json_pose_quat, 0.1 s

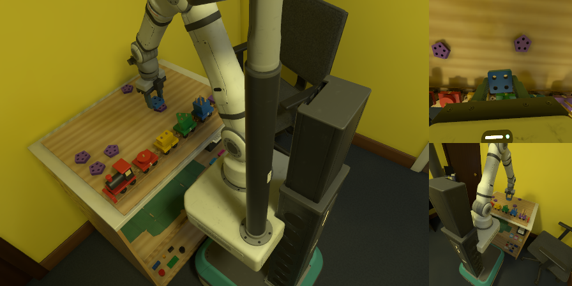R 512 -36 903, 9 2 -100, 11 -99 -1, 49. Base. Camera -268 459 1620, 47 -48 -74, -77 -63 -9
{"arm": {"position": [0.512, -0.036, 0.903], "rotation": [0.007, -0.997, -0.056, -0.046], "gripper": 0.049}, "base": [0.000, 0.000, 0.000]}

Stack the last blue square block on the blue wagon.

{"arm": {"position": [0.472, -0.079, 0.910], "rotation": [0.002, -0.998, -0.034, -0.045], "gripper": 0.040}}
